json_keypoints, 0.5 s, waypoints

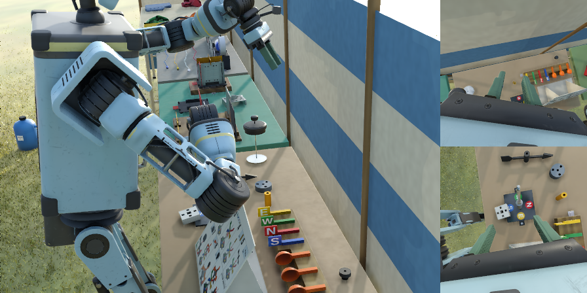R 274 -10 922, 6 43 -90, 99 -12 1, 81. L 539 73 1174, 40 -30 -87, -59 -81 1, 36. Base. Camera -75 -1459 1644, 24 88 -41, 95 -30 -7
{"right": {"points": [266.7, -61.5, 1030.0, 223.8, -3.6, 921.6, 324.2, -16.0, 922.4]}, "left": {"points": [491.4, 109.2, 1278.3, 522.5, 50.8, 1174.3, 555.4, 96.2, 1173.8]}, "base": [0.0, 0.0, 0.000]}

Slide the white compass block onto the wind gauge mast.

{"right": {"points": [212.4, -7.9, 882.6, 171.8, 52.1, 774.4, 272.5, 49.5, 782.4]}, "left": {"points": [491.4, 109.4, 1278.3, 522.6, 51.0, 1174.3, 555.4, 96.4, 1173.8]}}
